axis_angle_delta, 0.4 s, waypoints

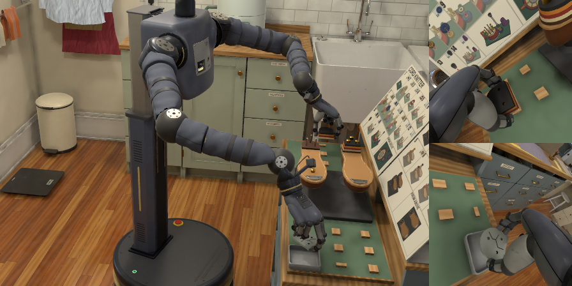R 661 -475 84, 0 0 -100, 89 -46 0, 54, tips 15 11 124, 24 81 126, 7 80 125, -10 43 56, -22 42 51. L 560 162 109, 0 0 -100, -96 -29 0, 52, tips 15 -14 124, 24 -81 126, 6 -81 125, -10 -41 57, -21 -41 52. Base. Camera 877 -1618 923, -36 82 -44, 91 41 3

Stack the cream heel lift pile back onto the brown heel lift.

right position: 0.0 0.0 0.0; gripper: 4.0; thumb: 0.1 2.4 -0.4; index: -0.1 -1.1 -0.1; middle: 0.0 -1.4 -0.4; ring: 0.0 -0.1 0.0; little: 0.1 -0.1 0.1
left position: -0.2 -3.8 8.4; rotation: 0.05 0.27 0.96 0.4; gripper: 3.7; thumb: 0.1 -2.0 -0.3; index: -0.1 1.1 -0.1; middle: 0.0 0.9 -0.2; ring: -0.1 -0.1 -0.1; little: 0.0 0.0 -0.1
base: 0.0 0.0 0.0
